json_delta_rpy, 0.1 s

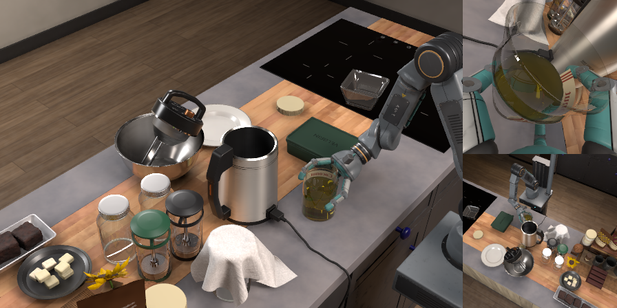R 469 169 67, 30 82 -48, 94 -35 0, 104, tips 0 -70 146, 47 27 147, -48 28 147. Camera -212 1278 1235, 52 -58 -63, -74 -67 1

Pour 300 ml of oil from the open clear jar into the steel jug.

{"arm": {"grip": 0.62, "index": {"index_x": -0.3, "index_y": -0.5, "index_z": -1.4}, "middle": {"middle_x": 2.0, "middle_y": -1.0, "middle_z": -0.8}}}
